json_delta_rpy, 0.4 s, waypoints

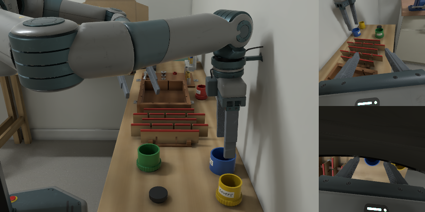R 636 -556 68, 6 -2 -100, -26 -97 0, 80. L 500 -257 94, 7 -89 -45, -100 -8 0, 85. Base. Camera 338 -1086 427, 23 88 -41, 97 -25 0

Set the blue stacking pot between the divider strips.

{"right": {"position": {"x": 0.2, "y": -0.4, "z": -0.2}, "rotation": {"roll": 0.0, "pitch": -0.1, "yaw": 0.0}}, "left": {"position": {"x": -0.7, "y": -4.4, "z": -3.1}, "rotation": {"roll": -2.8, "pitch": -0.2, "yaw": 0.5}}, "base": {"forward": -0.1, "left": -0.1, "turn_left": 0.0}}
